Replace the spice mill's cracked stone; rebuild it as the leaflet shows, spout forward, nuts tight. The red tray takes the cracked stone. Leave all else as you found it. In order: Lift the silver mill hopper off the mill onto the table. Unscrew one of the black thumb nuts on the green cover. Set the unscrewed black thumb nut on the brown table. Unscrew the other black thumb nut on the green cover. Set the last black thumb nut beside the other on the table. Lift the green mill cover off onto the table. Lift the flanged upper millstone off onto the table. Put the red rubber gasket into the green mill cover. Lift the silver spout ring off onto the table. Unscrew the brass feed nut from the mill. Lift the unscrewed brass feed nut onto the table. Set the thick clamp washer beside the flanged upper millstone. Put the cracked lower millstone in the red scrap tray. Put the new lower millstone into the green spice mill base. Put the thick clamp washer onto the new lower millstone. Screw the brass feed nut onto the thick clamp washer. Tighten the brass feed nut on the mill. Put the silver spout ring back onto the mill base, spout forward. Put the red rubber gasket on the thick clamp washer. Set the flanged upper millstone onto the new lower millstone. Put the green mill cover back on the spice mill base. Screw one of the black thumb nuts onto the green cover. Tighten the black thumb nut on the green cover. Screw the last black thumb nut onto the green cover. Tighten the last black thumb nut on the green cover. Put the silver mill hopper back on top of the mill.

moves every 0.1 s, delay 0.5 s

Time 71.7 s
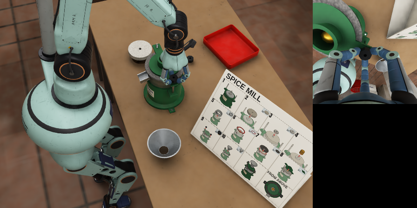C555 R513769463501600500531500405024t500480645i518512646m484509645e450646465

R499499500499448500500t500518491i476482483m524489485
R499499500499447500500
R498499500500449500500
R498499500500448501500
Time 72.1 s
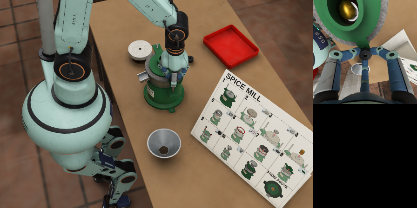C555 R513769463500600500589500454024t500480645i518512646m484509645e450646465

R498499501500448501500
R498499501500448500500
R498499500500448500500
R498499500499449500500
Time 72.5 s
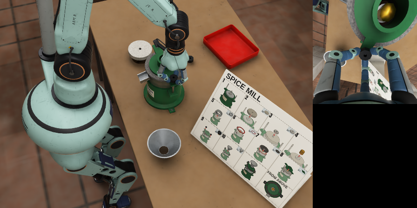C555 R513769463500600500595500531024t500480645i518512646m484510645e450646465

R498499500499448500500
R498499500500449500500i476482483m525490485
R498499500500448500500
R498499500500448500500
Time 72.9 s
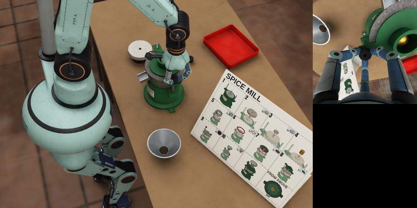C555 R514769463500600500544500590024t500480645i517512646m484510645e451646465

R498499500500448500500
R498499500500449500500
R498499499500451500500
R498499499500470500500
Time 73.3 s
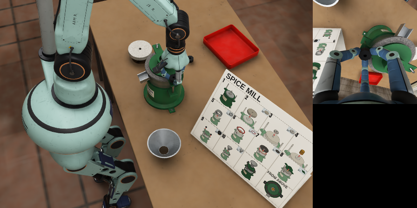C555 R514769464500600500468500595024t500480645i517512646m484510645e451646465

hold
hold
R499499499500500500500
hold
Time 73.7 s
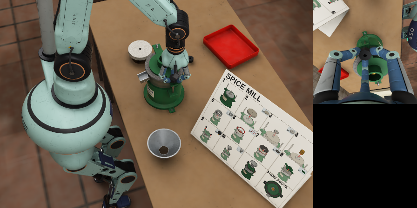C555 R513769464500600500410500544024t500480645i517511646m484510645e451646465

hold
R500500500500500500500
hold
hold
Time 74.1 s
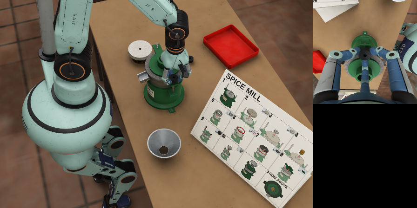C555 R513769464500600500402500519024t500480646i517511646m484510645e450646465

Rm525491486
Rt500516493i479485487m521491489
R499499499500501500500t500507497i491494495m509496496
R499499499500502500500t500499500i501500500m499500500
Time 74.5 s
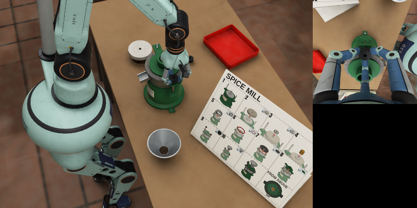C555 R513769464500600500402500518024t500480645i518511646m484510645e451646465

R499500499500502500500t500497500i502501500m498501500
R499500499500503500500t500496500i503502500m497502500
R500500499500519500500
R500500500500539500500
R501500500500549500500
R501500499500552500500i502501500m497501500
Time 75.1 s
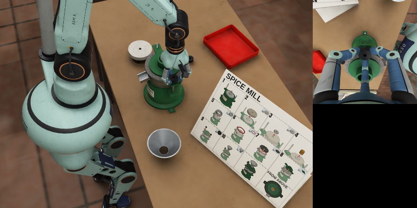C555 R513769464500600500402500520026t500478646i519512646m483510646e450646465

R500500499500554500500t500499500i502500500
R500500500500555500500m497501500
R500500500500555500500m498501501
R500500499500554500500t500499501m498501501
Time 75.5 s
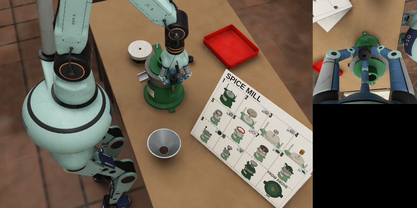C555 R513769464500600500413500549033t500474646i521513646m481512646e450646465

R500500499500554501500
R500500499500555501500
R500500499500554500500
R500500500500554499500
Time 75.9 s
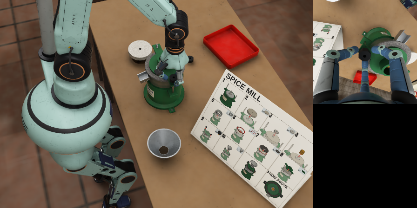C555 R513769464500600500475500597036t500474646i523514646m478513646e450646465

R499500500500555500500
R499500500501554500500
R499500500500555500500
R499500500500554500500
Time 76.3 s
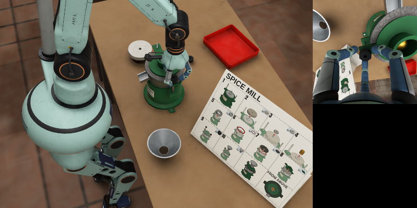C555 R513769463499600500555501584038t500473647i523513646m476514647e451646465

R499500500500555500500
R499500500500554500500
R500500500500554500500
R500500501500554500500
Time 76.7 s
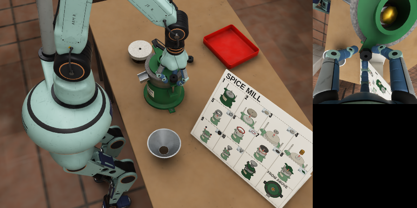C555 R513769463500600500599500516038t500473647i523513646m476514647e450646465

R500500501500554500500
R500500501500554500500
R500500501500554500500
R500500501500554500500
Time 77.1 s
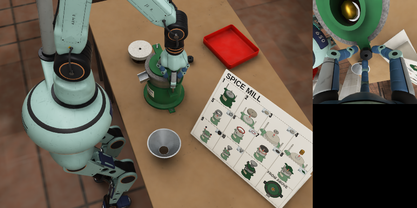C555 R512769463500600500579500438039t500473647i524513646m476514647e450646465

R500500500500555500500
R500500500500554500500
R500500501500554500500
R501500501500554500500
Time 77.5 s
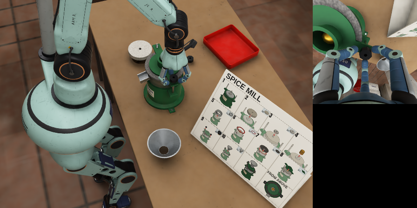C555 R512769464500600500507500400039t500473647i524513646m476514647e450646465

R501500500500536500500
R500500500500513500500
hold
hold
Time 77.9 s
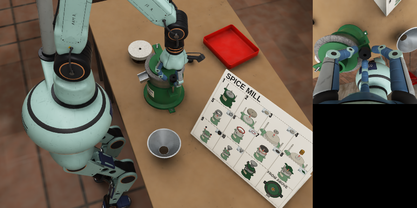C555 R512769464500600500432500427039t500473647i524513646m476514647e450646465

Rt500504500i497499500m503498500
R500500500500498500500t500506500i496498500m504497500
Rt500506500m504497500
R500500500500498500500t500501499i496498500m504497500
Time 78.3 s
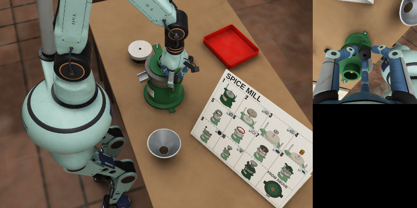C555 R513769464500600500404500472039t500473647i524513646m476514647e450646465

R500500500500498500500t500500499i501500500m504498500
R499500500500495500500t500507498i495497498m505497498
R499500500500479500500t500515495i486491493m513493493
R499500500500461500500t500516494i485491492m513493492
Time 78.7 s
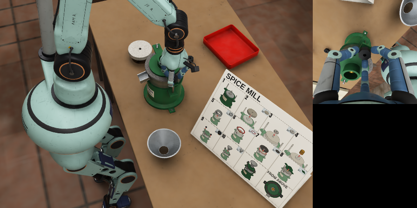C555 R513769464500600500404500471032t500476647i521512646m479512647e450646465

R499500499500451500500t500516493i484489491m514492492
R499499499500448500500t500517492i482487489m517491490
R499499499500447500500t500519491i480485488m519490489
R499499499500446500500t500521490i478484486m522489487
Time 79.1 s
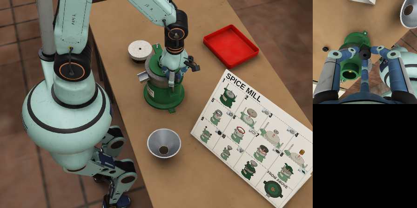C555 R513769464500600500407500463028t500477647i520512646m483509646e450646465

R499499499500446500500t500522489i477483485m523489486
R499499499500446500500
R499499499500447500500t500521489
R499499499500447500500
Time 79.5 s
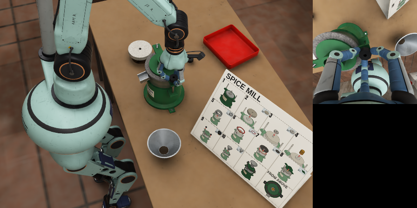C555 R513769464500600500457500410025t500479647i518512646m484508645e450646465

R499499500500447500500
R499499500500447500500
R500499500500446500500
R500499500500446500500t500520490i476481484
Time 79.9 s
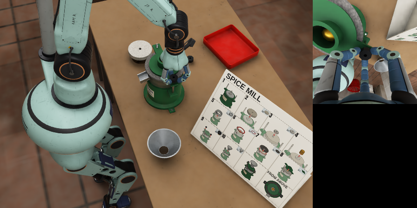C555 R513769463500600500536500407024t500480646i518513646m485509645e450646465

R500499500500447500500
R499499500500447500500
R499499501500447500500
R499499501500447500500
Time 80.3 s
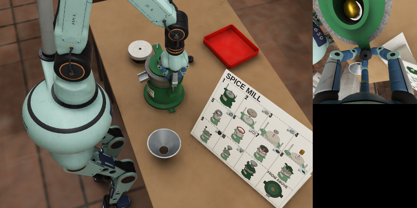C555 R513769463500600500593500462024t500480646i518513646m485509645e450646465

R499499501500447500500
R499499501500446500500i478480484m524489485
R499499501500446500500
R499499501500446500500
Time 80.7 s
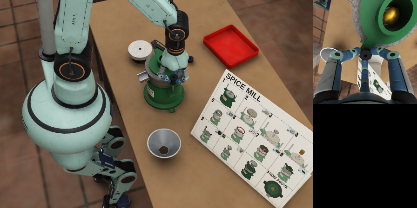C555 R513769463500600500591500542024t500480646i518513646m484509645e450646465

R498499501499447500500
R498499501499447500500
R498499501500447500500
R498499500500447500500
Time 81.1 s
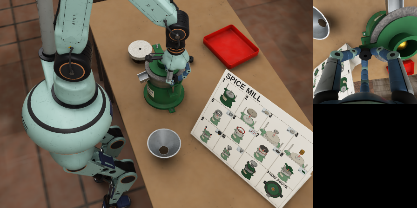C555 R513769463500600500532500595024t500480646i518513646m484509645e450646465

R498499500500446500500m525491485
R498499500500450500500
R498498500500469500500
R498497500500490500500
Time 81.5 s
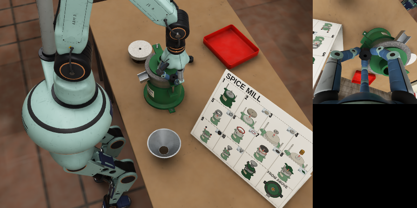C555 R514769464500600499454501589024t500480646i518513646m484508645e450646465

hold
R499499499500500500500t500518491i480483487m520492489
Rt500520490i478482485m522491487
Rt500521489i477481484m523491486
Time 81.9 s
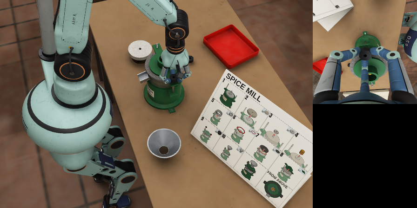C555 R513768464500600500406500534024t500480646i518512646m484509645e450646465

hold
R499501500
R499502500
hold
